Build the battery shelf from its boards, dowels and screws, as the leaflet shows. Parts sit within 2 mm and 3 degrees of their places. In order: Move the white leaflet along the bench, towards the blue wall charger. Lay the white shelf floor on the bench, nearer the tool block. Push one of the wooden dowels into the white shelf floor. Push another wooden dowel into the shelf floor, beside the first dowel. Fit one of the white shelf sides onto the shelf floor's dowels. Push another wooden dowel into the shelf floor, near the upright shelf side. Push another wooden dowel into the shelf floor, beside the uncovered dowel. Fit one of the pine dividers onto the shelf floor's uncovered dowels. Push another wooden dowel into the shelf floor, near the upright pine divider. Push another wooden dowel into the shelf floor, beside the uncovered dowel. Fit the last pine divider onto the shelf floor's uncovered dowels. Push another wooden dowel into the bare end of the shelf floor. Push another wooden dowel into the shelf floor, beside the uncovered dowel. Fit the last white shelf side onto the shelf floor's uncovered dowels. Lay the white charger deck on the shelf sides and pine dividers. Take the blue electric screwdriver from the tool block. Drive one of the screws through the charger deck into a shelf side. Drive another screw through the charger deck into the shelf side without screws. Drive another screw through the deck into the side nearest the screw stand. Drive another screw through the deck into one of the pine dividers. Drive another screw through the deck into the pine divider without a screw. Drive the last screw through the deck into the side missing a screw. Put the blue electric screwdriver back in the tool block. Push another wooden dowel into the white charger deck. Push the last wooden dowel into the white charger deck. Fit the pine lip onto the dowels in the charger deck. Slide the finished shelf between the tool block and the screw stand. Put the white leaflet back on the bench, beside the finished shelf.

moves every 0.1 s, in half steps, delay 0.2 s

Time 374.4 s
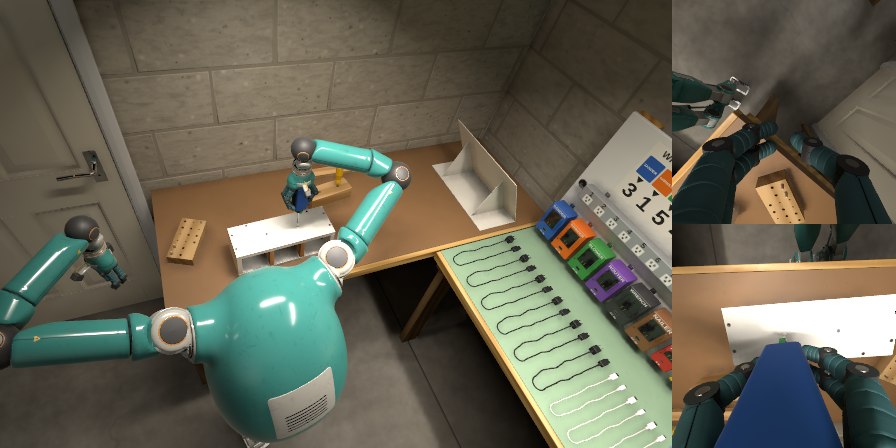C550 R502745476501600500407501464035t500474645i512525646m488527646e574704473 L370765404500600500411500546014t500516646i512485647m488485647e356709331

R412484512
R392498515e401478538
R392500515e400478528
R396498513
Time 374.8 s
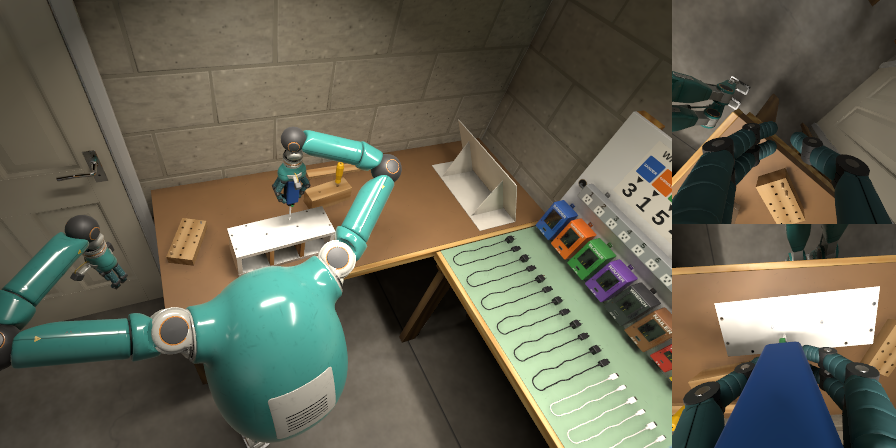C550 R489739477501600499406500466035t500474645i512525647m488527646e557699480 L370764404499600500411499546014t500516646i512485647m488485647e356708331

R395500515502500501500
R397504516
R397510516
R399522515e404506502
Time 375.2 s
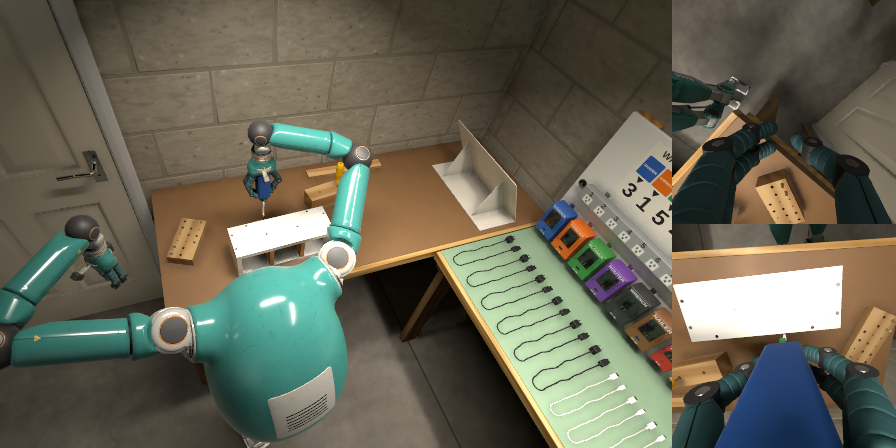C550 R466739481501600499406501466035t500474645i512525647m488527646e535697484 L370764404499600500411499546014t500516646i512485647m488485647e356708331

R402534515e405510497
R405540514e409518495
R404542516e410520489
R402540515
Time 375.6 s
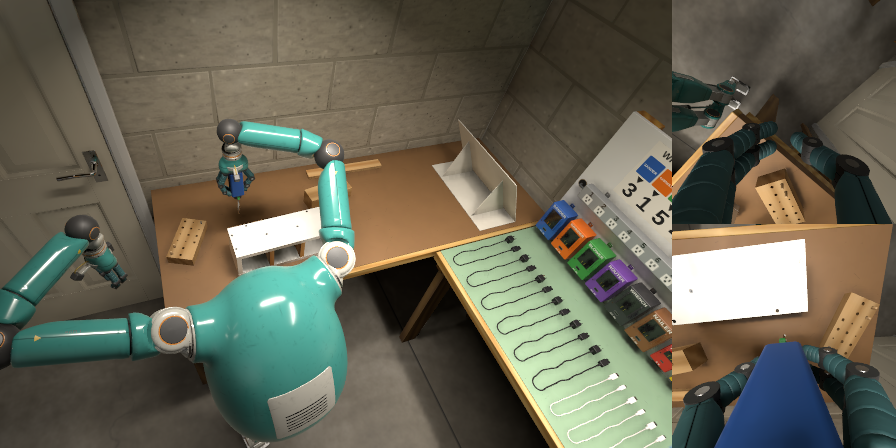C550 R444744484501600499406501466035t500474645i512525647m488527646e514700484 L370764404499600500411500546014t500516646i512485647m488485647e356709331

R405542514
R408538514
R415536514
R440530509
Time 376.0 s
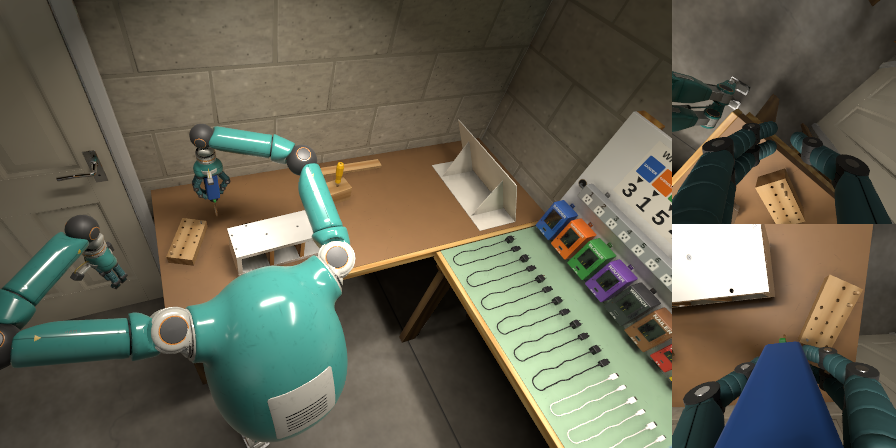C550 R423753487501600498406500466035t500474645i512525647m488527646e493706479 L370764404500600500411500546014t500516646i512485647m488485647e356708331

R465522505
R485510504503500502500
hold
hold
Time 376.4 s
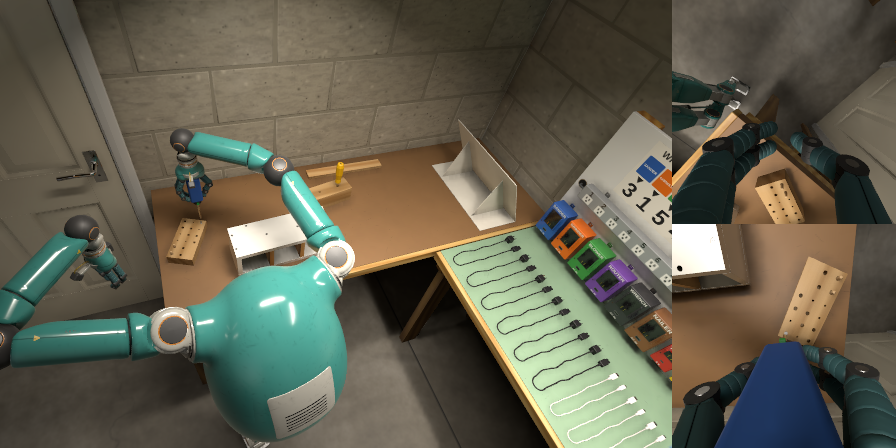C550 R412759488501600498406500466035t500474645i512525647m488527646e484710474 L370764404500600500411500546014t500516646i512485647m488485647e356708331

hold
hold
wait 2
R501510498
R502520497
